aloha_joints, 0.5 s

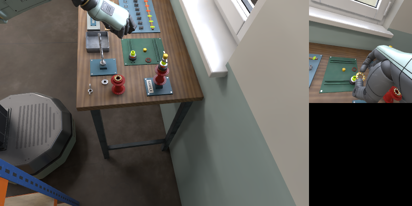R joints 5 3 111 -2 -71 30, 624 -21 930, 18 26 -95, 87 -49 3, 10, tips 23 36 129, 24 76 131, 8 54 76, -13 51 67. Torso joints 724. Base. Camera 529 -666 1467, 23 48 -85, 96 -24 13
[0.092, 0.056, 1.931, -0.028, -1.248, 0.521, 0.09, 0.023, 0.036, 0.129, 0.024, 0.076, 0.131, 0.008, 0.054, 0.076, -0.013, 0.051, 0.067, 0.724, 0.000, 0.000, 0.000]

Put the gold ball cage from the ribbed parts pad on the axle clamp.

[0.361, 0.044, 2.111, 0.388, -1.522, -0.008, 0.00, 0.023, 0.041, 0.127, 0.025, 0.070, 0.128, 0.008, 0.054, 0.076, -0.013, 0.051, 0.067, 0.724, 0.000, 0.000, 0.000]
